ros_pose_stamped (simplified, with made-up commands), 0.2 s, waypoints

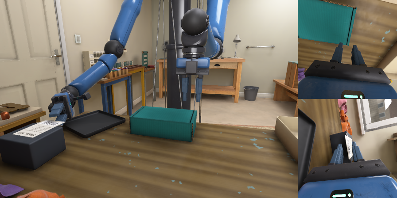R 667 -313 77, 88 45 -15, 17 -1 99, 30. L 546 110 142, 4 0 -100, 7 100 0, 30. Base. Camera 1119 135 288, -93 -27 -26, -27 96 -2
right_pose: {position: {x: 0.6673, y: -0.3132, z: 0.0772}, orientation: {x: 0.421, y: 0.629, z: 0.572, w: 0.315}}
right_gripper: {position: 0.0300}
left_pose: {position: {x: 0.5465, y: 0.1103, z: 0.1419}, orientation: {x: 0.037, y: 0.999, z: 0.000, w: 0.019}}
left_gripper: {position: 0.0302}
base: {forward: 0.0000, left: 0.0000, turn_left: 0.000}

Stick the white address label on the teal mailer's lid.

right_pose: {position: {x: 0.6701, y: -0.3137, z: 0.0776}, orientation: {x: 0.421, y: 0.629, z: 0.572, w: 0.315}}
left_pose: {position: {x: 0.5459, y: 0.1101, z: 0.1420}, orientation: {x: 0.037, y: 0.999, z: 0.000, w: 0.019}}
base: {forward: 0.0000, left: -0.0001, turn_left: 0.000}
